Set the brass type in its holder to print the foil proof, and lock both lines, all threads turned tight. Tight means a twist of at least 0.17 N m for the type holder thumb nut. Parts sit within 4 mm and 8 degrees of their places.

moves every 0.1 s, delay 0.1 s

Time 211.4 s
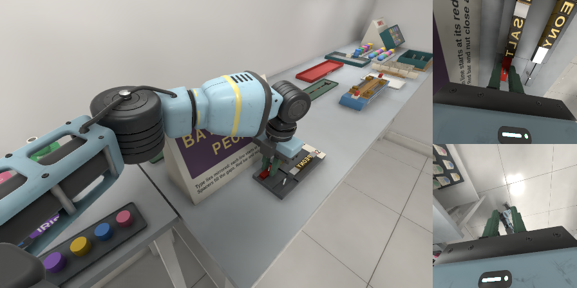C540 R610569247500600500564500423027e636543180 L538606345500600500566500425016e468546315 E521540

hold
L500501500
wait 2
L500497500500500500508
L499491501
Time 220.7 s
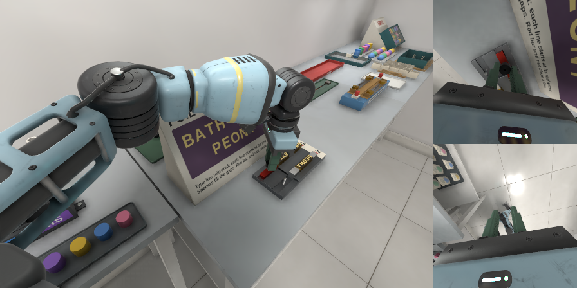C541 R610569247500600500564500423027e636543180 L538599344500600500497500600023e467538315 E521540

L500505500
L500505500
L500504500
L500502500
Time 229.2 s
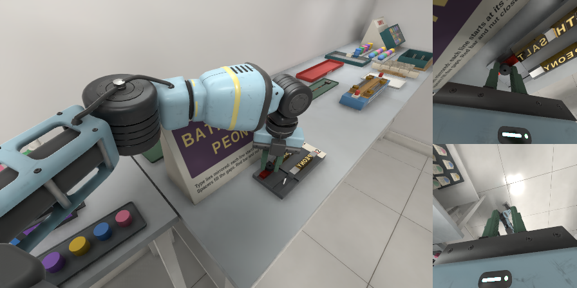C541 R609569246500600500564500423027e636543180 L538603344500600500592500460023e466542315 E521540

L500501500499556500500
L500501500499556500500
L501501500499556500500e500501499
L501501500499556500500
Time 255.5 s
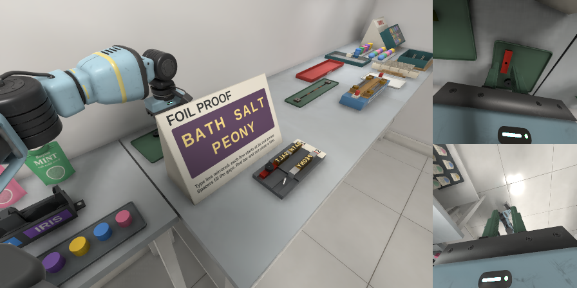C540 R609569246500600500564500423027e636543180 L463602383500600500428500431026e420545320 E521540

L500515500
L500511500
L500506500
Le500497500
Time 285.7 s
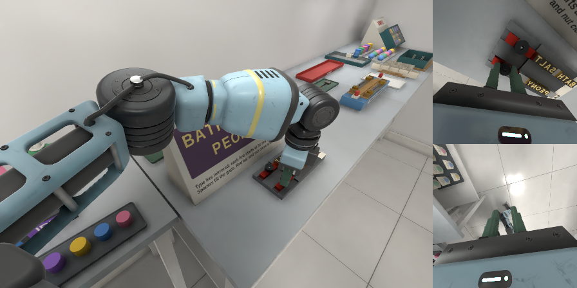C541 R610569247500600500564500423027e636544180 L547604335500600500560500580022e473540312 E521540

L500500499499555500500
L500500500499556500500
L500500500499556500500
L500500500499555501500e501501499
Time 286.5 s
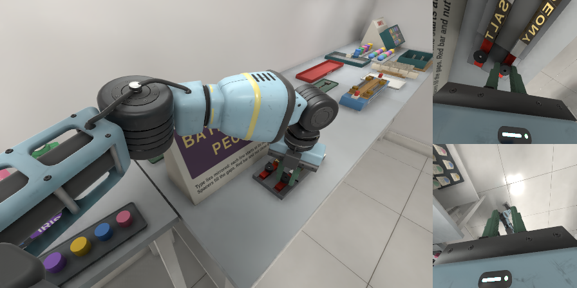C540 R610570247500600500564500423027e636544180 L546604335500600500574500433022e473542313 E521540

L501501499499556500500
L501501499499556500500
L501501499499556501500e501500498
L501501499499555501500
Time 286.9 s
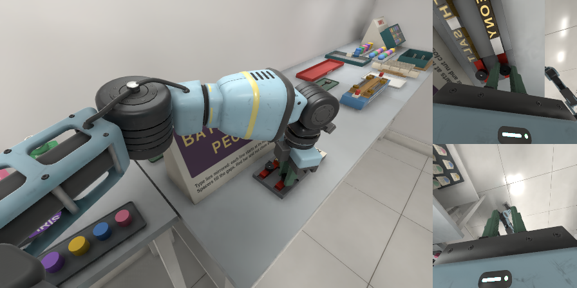C541 R609568246500600500564500423027e636543180 L546603334500600500510500401022e472542313 E521540

L501501499499555500500
L501501499499556500500
L501501499499556500500e500501500
L500501499499556500500
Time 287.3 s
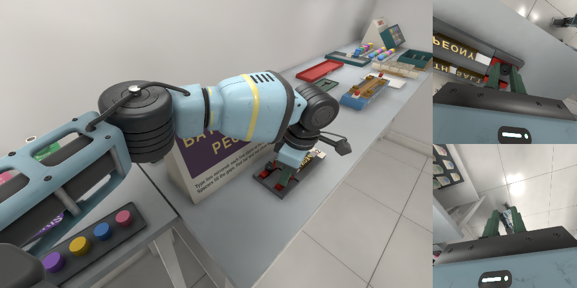C541 R609569247500600500564500423027e637544180 L546603335500600501433501426022e473543313 E521540

L500501498499555500500
L500501498499555501500e500500499
L500501498498556501500
L500501498498556501500
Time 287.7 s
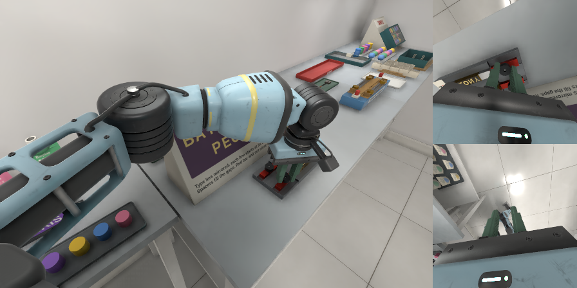C541 R610569247500600500564500423027e636543180 L547604335501600501401500510022e472544313 E521540

L500501498499555501500
L500501498499554501500e500500499
L500501498499546501500
L500501499499534501500
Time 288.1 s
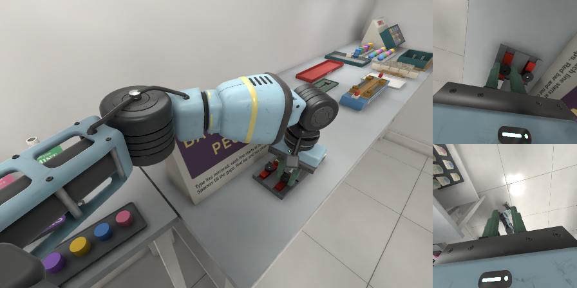C541 R610569247500600500564500423027e636544180 L547604335500600501438500579022e473545313 E521540

L500501499499518500500
L500501499500506500500
hold
hold
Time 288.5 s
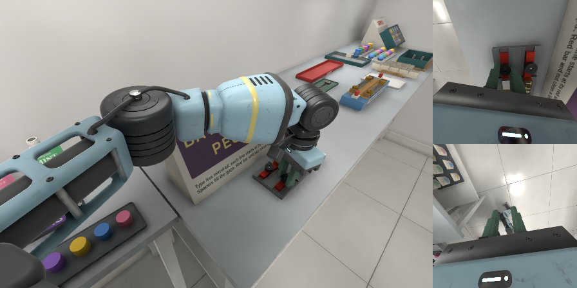C541 R610569247500600500564500423027e636544180 L547604335500600500459500591022e473545313 E521540

L500501499500500500510
L500501499500500500508
hold
hold
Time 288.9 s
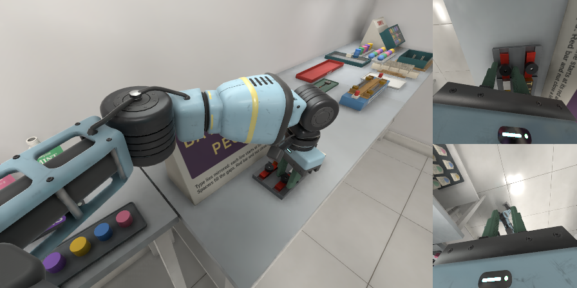C541 R610569247500600500564500423027e636544180 L547604334500600500459500591032e473545313 E521540

L499500500500492500500
L500500500500479500500
L500500500500465500500e501497500
L500499500500453500500
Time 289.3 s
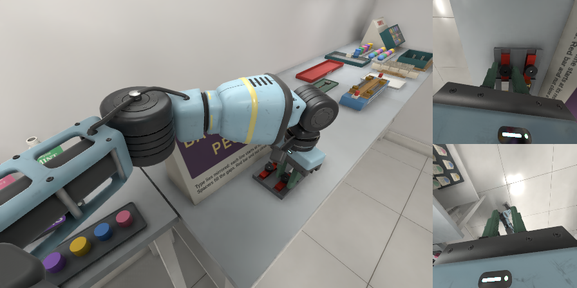C541 R610569247500600500564500423027e636544180 L547604334500600500446500584030e472545313 E521540

L500499500501447500500
L500500500501445500500e501497500
L500501500500444500500
L500499500500444500500
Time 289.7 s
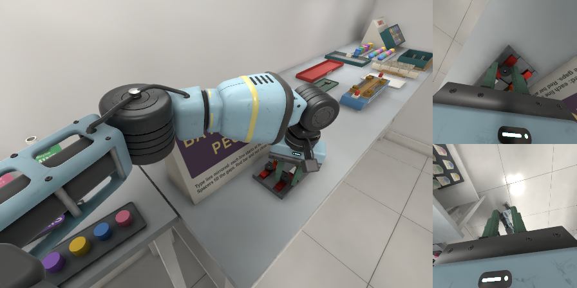C541 R609569246500600500564500423027e636543180 L546604334500600500403500524030e473544313 E521540

L500500500500444500500e502499500
L500500501501445500500
L500500500501445500500e501496500
L500500499500445500500
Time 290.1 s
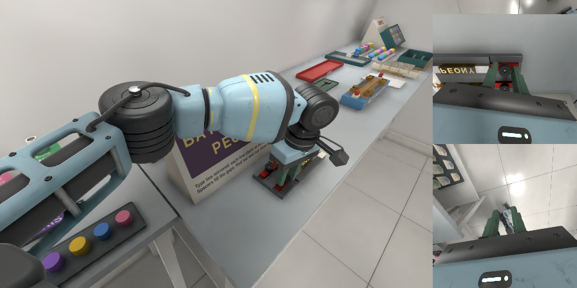C541 R609569246500600500564500423027e636543180 L547603335500600500417500444030e473543313 E521540

L500500500500444500500
L500500500500444500500e501499500
L500500500501445500500
L500500500501445500500e501497500
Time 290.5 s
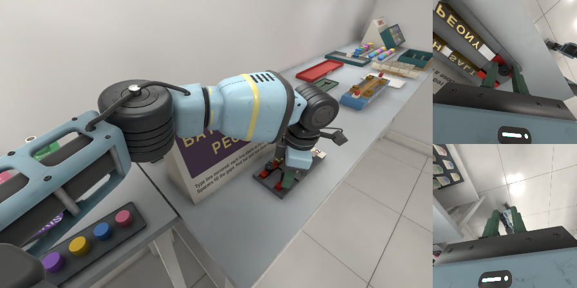C541 R609569246500600500564500423027e636543180 L546603334500600500496500400030e473542313 E521540

L500500500500444500500
L500500500500444500500e501495499
L500500500500445500500
L500499500501445500500
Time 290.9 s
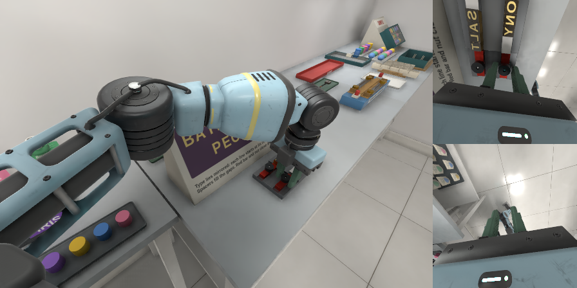C541 R609569247500600500564500423027e636543180 L547603334500600500572500430030e473541312 E521540

L500501500501445500500
L500500500500444500500e500495499
L500500500500444500500
L500499500501444500500
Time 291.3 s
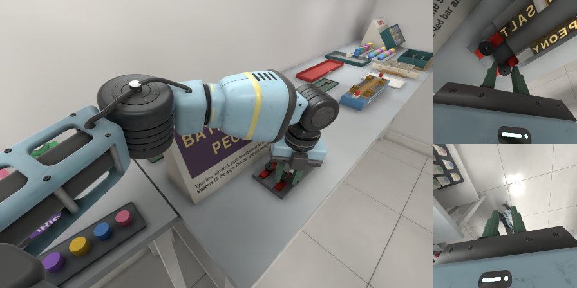C541 R609569246500600500564500423027e636544180 L546604334500600500600500496030e473540312 E521540

L499500500501445500500
L500500500500445500500e501495499
L500500500500450500500
L500500500501460500500
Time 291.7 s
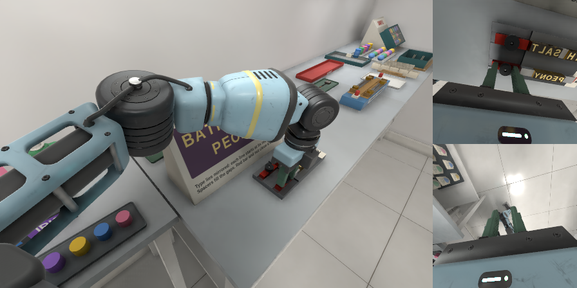C541 R609569246500600500564500423027e636543180 L546604334500600500570500571030e474539312 E521540

L500500500501474500470
L500500501500488500500
hold
hold
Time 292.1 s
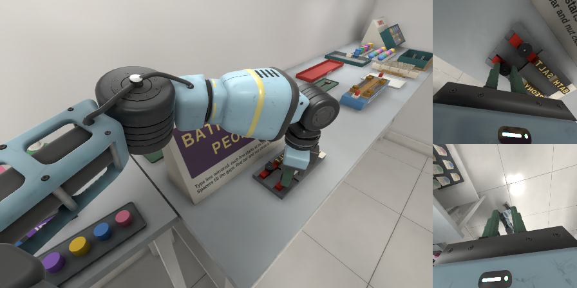C541 R609569246500600500564500423027e636543180 L547603335500600500535500594022e474538312 E521540

L500500499500508500500
L500500499500521500500
L500500499499536500500e500500500
L500500499499547500500
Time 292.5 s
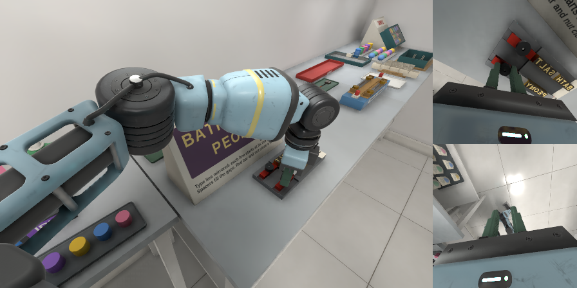C541 R609569246500600500564500423027e636543180 L547603334500600500554500584022e473539312 E521540

L500500499499553500500
L500500499499555500500
L500500499499556500500e500503501
L500500499499556501500
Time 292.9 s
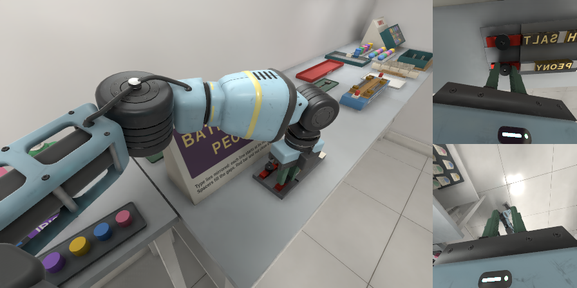C541 R609569246500600500564500423027e636544180 L546603334500600501598499520022e473540312 E521540

L500500499499555501500e501501499
L500500499499555501500
L500500499499556501500
L500500499499556501500e502503500
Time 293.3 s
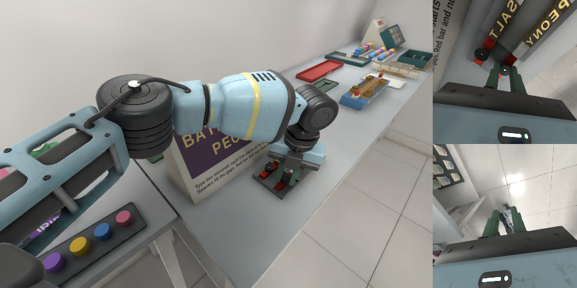C541 R610569247500600500564500423027e636544180 L546604335500600501581500441022e473542313 E521540

L500500499499555501500
L500500499499555500500e500500500
L501500499499556500500
L501501499499556501500
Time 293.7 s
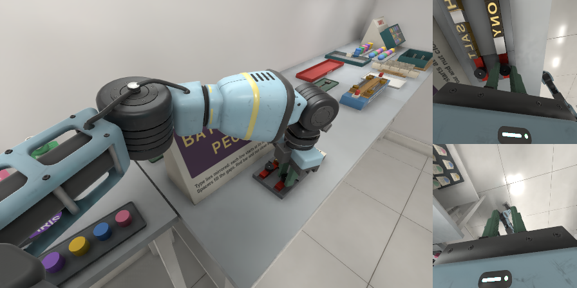C541 R609569247500600500564500423027e636543180 L546604335500600501521500402022e472542313 E521540

L501501499499555501500
L501501499499556500500e499500500
L500501499499556500500
L500501499499555500500
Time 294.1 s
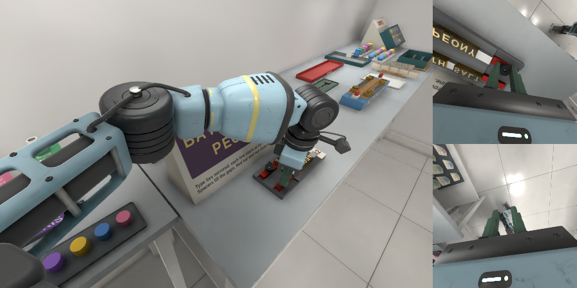C541 R609569246500600500564500423027e637544180 L546604335500600501433501426022e473543313 E521540

L500501499498556500500
L500501498498556501500e502501499
L500501498499555501500
L500501498499556501500
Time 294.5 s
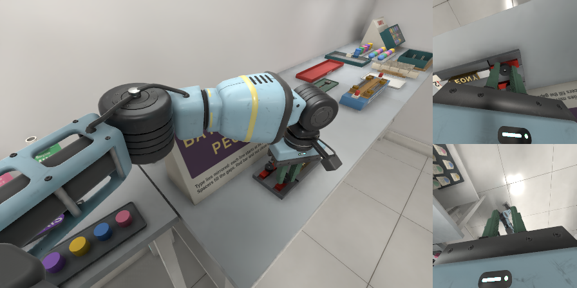C541 R609569246500600500564500423027e636544180 L546604335500600500401500489022e472544313 E521540

L500501499499556501500e500502499
L500501499499556501500
L500501499499550501500
L500501499499540500500
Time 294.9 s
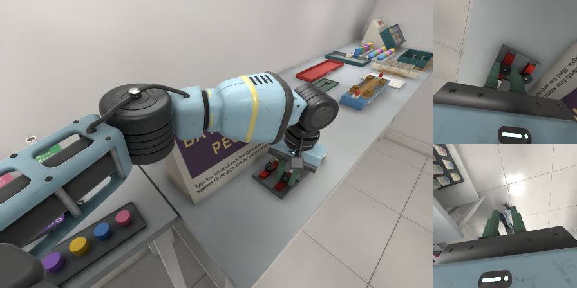C541 R609569246500600500564500423027e636544180 L547604335500600501425500567022e472544313 E521540

L500501499499526500500e501499500
hold
hold
L500501499500500500500
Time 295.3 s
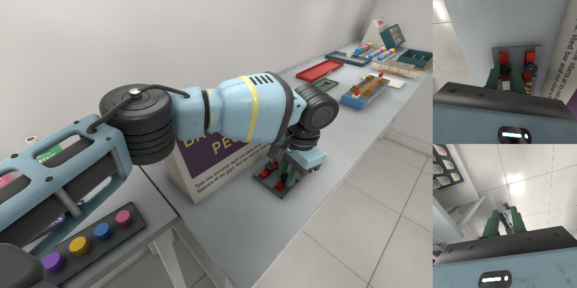C541 R609569246500600500564500423027e636543180 L547604335500600500458500591022e473544313 E521540

hold
hold
L500501499500500500510
L500501499500500500508
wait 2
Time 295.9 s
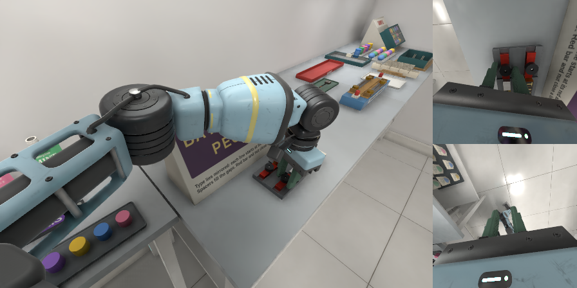C541 R609569246500600500564500423027e636543180 L547604334500600500459500591032e473544313 E521540

L499499501500492500500
L500499500500478500500
L500499500500464500500
L500500500500452500500e502499500
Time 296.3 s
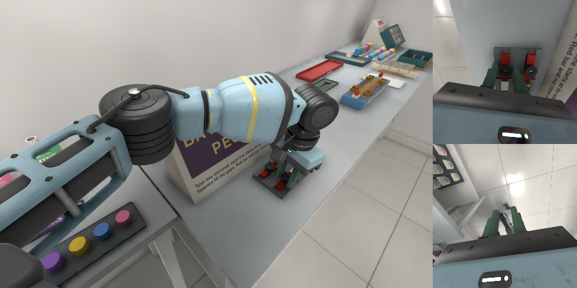C541 R609569246500600500564500423027e636543180 L546604334500600500446500584030e472545313 E521540

L500500500500445500500
L500500500501443500500e501497500
L500500500501443500500
L500499500501443500500
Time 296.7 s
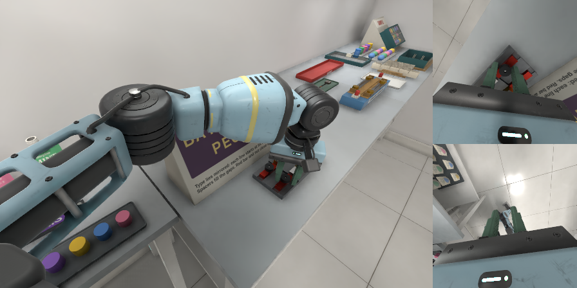C541 R609569246500600500564500423027e636543180 L546604334500600500402500522030e473544313 E521540

L500500500500443500500e502498500
L500500500500443500500
L500500500501443500500e501497500
L499500500500443500500
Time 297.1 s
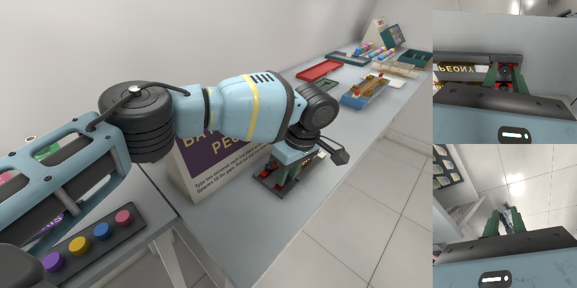C541 R609569246500600500564500423027e636543180 L547603334500600500420500440030e473543313 E521540

L500500500500443500500e500496499
L500500500500443500500
L500500500501443500500
L500501500501443500500e501498500
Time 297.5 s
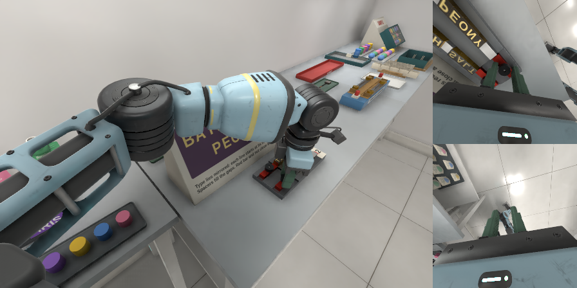C541 R610569247500600500564500423027e636544180 L547604334500600500493500400030e473542313 E521540

L500500500500443500500
L500499500500443500500
L500500500500449500500e500496499
L500500500500459500500
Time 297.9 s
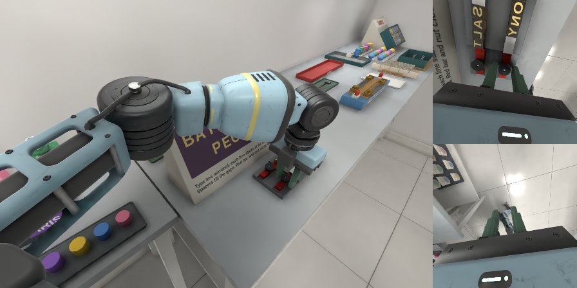C541 R609569246500600500564500423027e636543180 L546604334500600500578500437030e473541312 E521540

L500499500501473500470
L500501500500488500500
hold
hold
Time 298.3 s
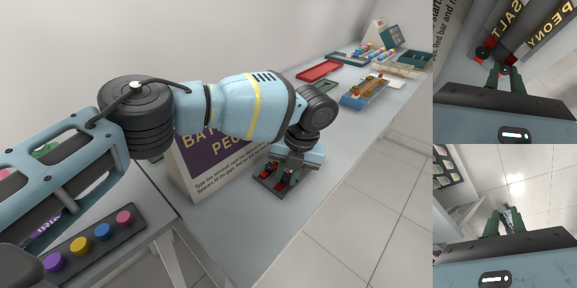C540 R610569247500600500564500423027e636544180 L546604335500600500594500466022e473541313 E521540

L500500500500508500500
L500500500500521500500
L500500500500535500500
L501500500500546500500e501501500
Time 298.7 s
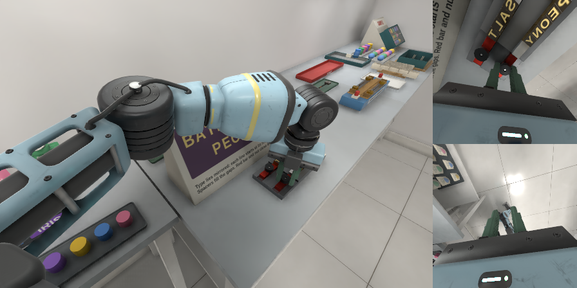C541 R610569247500600500564500423027e636544180 L546604335500600500584500446022e473542313 E521540

L501500500499552500500
L501500500499554500500
L501500500499555500500e501502500
L501500499499555500500
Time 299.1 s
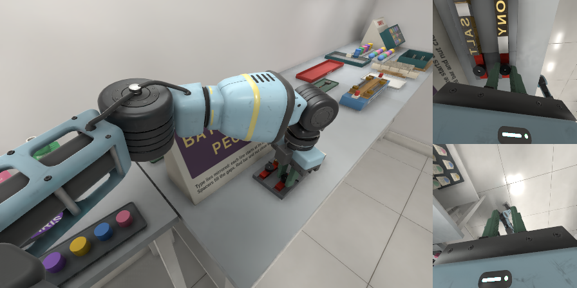C541 R610569247500600500564500423027e637544180 L546604335500600500523500403022e473543313 E521540

L501500499499555500500
L501500499499554500500e502501500
L501500499499555500500
L501500498499555500500
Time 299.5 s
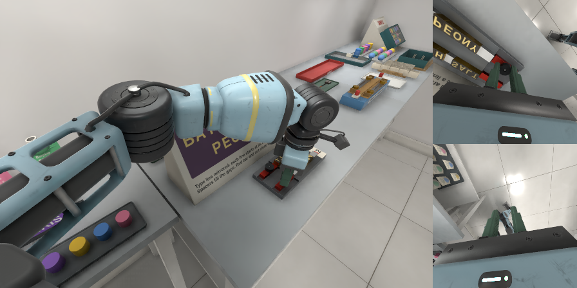C541 R609569246500600500564500423027e637543180 L546603335500600501444501417022e472543313 E521540

L501500498499555500500e501500500
L501500498498555501500
L501500498498554501500
L500500498499554500500e502501501
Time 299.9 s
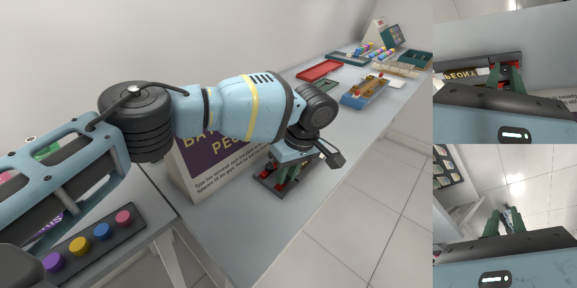C541 R609569246500600500564500423027e637543180 L546604335500600500401500485022e473544313 E521540

L500500498499550500500
L500500498499540500500
L500500498499527501500
L500500498499513501500
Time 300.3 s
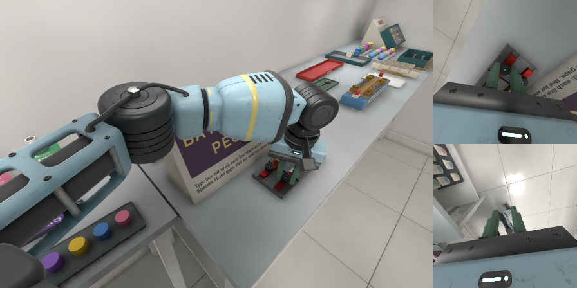C541 R609568246500600500564500423027e636543180 L546603335500600500412500547022e473544313 E521540

hold
L500500498500502500500
hold
hold
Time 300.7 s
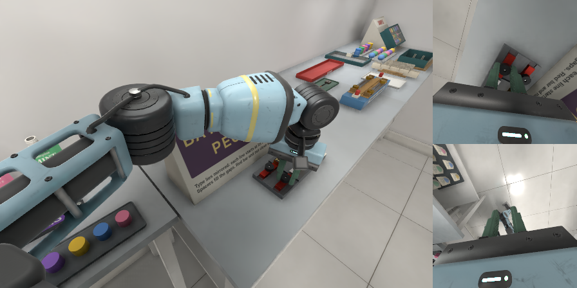C541 R609568246500600500564500423027e636543180 L546603335500600500415500552022e472544313 E521540

L500500498500502500510
L500500498500502500508
hold
hold
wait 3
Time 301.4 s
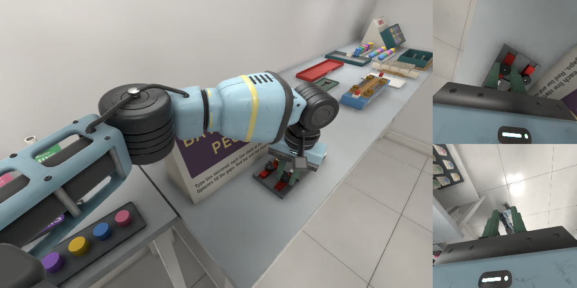C541 R609569246500600500564500423027e636543180 L547603334500600500415500553030e472544313 E521540

hold
hold
hold
L500495501
L500488500
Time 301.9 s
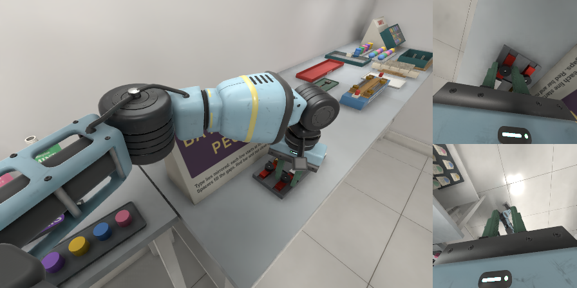C541 R609569246500600500564500423027e636543180 L546603334500600500416500554030e472544313 E521540

L499479499
L496472497e494481501
L488466490
L480463483
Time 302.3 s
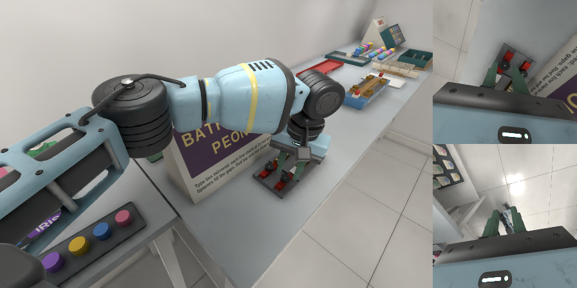C541 R609569247500600500564500423027e636543180 L545593333500600500416500554030e469537314 E521540

L475465479
L474468478
L481477484
L490485491
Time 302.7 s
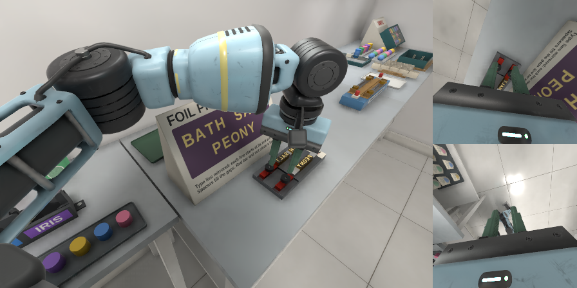C541 R610569247500600500564500423027e636544180 L535579325500600501416500554030e457530317 E521540

L496493496
hold
hold
hold
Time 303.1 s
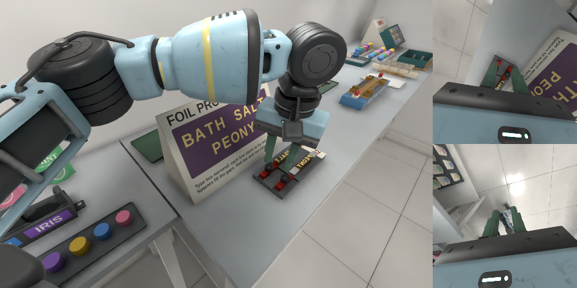C541 R609569247500600500564500423027e636544180 L533576323500600500416500554030e456529317 E521540

hold
hold
hold
hold
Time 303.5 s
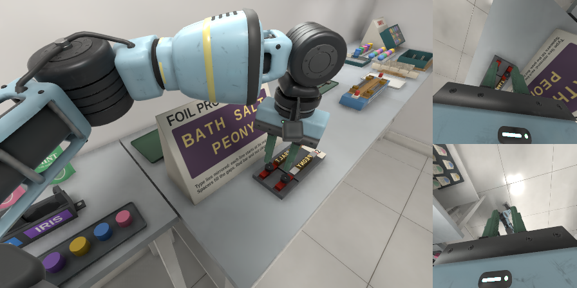C541 R609569247500600500564500423027e636544180 L533576323500600500416500554030e457529317 E521540

hold
hold
hold
hold
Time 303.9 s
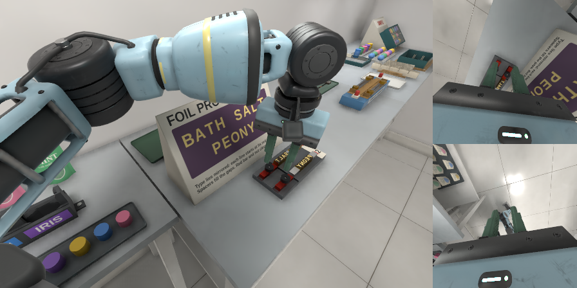C541 R609569247500600500564500423027e636544180 L533576323500600500416500554030e457529317 E521540

done
